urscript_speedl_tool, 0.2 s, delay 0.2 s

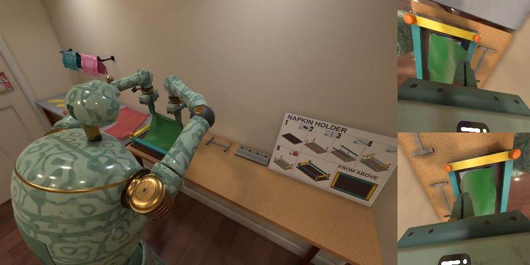R -109 504 836, 5 100 4, -50 6 -87, 2. L -276 503 949, 6 100 5, 49 -7 87, 2. Base. Camera 687, 0 57 82, 100 0 0

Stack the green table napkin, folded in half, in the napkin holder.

speedl(in_tool([-0.002, -0.018, 0.026, -0.04, 0.01, 0.00]), a=5) # right
rq_move(248) # right
speedl(in_tool([0.002, 0.016, 0.031, 0.03, -0.01, -0.01]), a=5) # left
rq_move(249) # left
set_base([0.000, 0.000, 0.00])
